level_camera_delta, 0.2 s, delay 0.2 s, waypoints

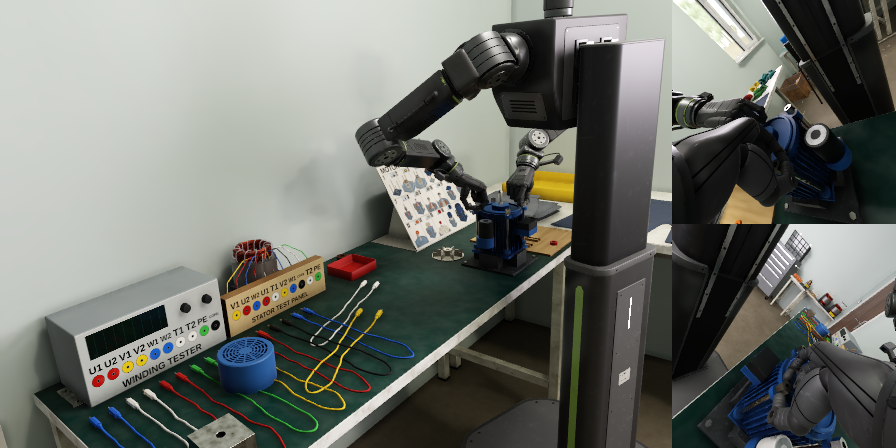R 504 460 1521, -6 100 -6, -60 -9 -79, 10, tips 14 23 90, 14 55 92, 6 37 58, -8 35 51, -18 33 46. L 370 459 1513, 10 99 -2, -98 10 19, 0, tips 16 -32 90, 16 -40 91, 6 -38 52, -9 -36 47, -18 -35 43. Base. Camera 627, -2 29 96, 100 8 0

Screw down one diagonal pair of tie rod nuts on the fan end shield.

R500498500498430500501t500500500i500500500m500500503r500500502l501499503 L502499507501500500500t501486493i502508493m500500500r500501500l501502502 B500500500
